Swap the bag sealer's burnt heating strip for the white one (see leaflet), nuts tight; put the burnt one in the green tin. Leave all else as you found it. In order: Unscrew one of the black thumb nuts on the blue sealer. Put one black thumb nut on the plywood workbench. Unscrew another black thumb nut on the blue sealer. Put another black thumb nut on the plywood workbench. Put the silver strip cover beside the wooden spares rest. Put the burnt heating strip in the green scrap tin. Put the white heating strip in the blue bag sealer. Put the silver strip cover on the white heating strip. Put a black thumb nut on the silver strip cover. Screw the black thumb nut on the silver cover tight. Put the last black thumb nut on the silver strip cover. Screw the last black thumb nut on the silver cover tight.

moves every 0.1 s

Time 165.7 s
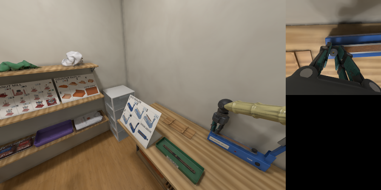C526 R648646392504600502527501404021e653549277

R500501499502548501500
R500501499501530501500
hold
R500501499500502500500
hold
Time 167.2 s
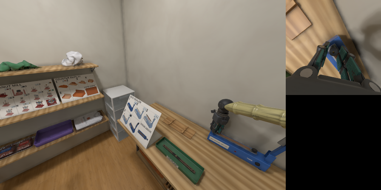C526 R648647392503600502600497494033e656555275

R499500500498449499500
R499499500498449499500
R499500500498449499500
R500500501498449499500
R500500500498449499500
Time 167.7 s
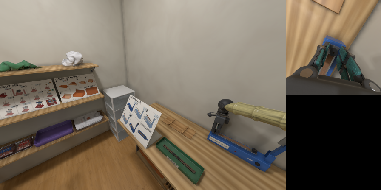C526 R648646392503600502560496580033e658559275

R500499500498449499500
R500500499498449499500
R500500500498449499500
R500500500498449499500
R499499500498449499500
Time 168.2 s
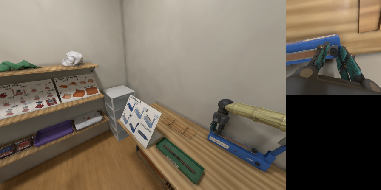C526 R649646391504600502467499594033e659563274

R499500500498449499500
R499500500498449499500
R500500500499449499500
R500499500499452499484
R500500500499466499500
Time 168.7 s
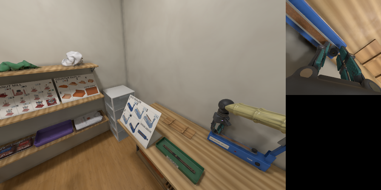C526 R649646392504600503405502530026e661566273

R499500500499486500500
R499500499500514500500
R499500499501537501500e493478504
R500500499501548501493
R499500499501552501504e494484503
